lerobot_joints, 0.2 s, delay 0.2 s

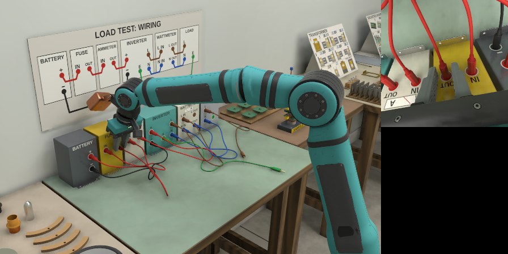R joints -1 14 89 -8 56 21, 877 -17 97, 36 -12 -93, 30 95 0, 24. Camera 106 1005 742, 40 -82 -42, -90 -44 0
{"j1.pos": -0.7, "j2.pos": 14.0, "j3.pos": 88.8, "j4.pos": -8.3, "j5.pos": 56.1, "j6.pos": 21.4, "grip.pos": 22}

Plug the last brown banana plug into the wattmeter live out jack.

{"j1.pos": 3.5, "j2.pos": 7.2, "j3.pos": 94.9, "j4.pos": 1.5, "j5.pos": 54.6, "j6.pos": -3.3, "grip.pos": 22}
